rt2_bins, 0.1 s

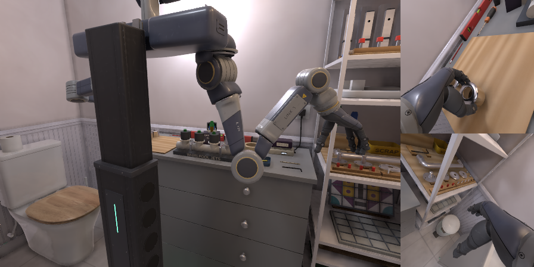R 209 -564 189, 0 1 -100, 50 -87 -1, 96, tips 15 -12 123, 21 106 124, 4 106 125, -13 107 122, -28 104 102. L 435 498 61, 0 0 -100, -90 43 0, 52, tips 15 -12 124, 24 -79 126, 6 -80 125, -10 -40 62, -21 -39 56. Base. Camera -524 -485 388, 85 47 -24, 48 -88 -1

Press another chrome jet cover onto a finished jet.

0 128 128 128 128 128 128 0 128 128 128 128 128 128 128 128 128 128 128 128 128 128 128 128 115 137 128 128 125 157 128 128 128 128 128 128 128 128 128 128 128 127 128 128 128 128 128 128
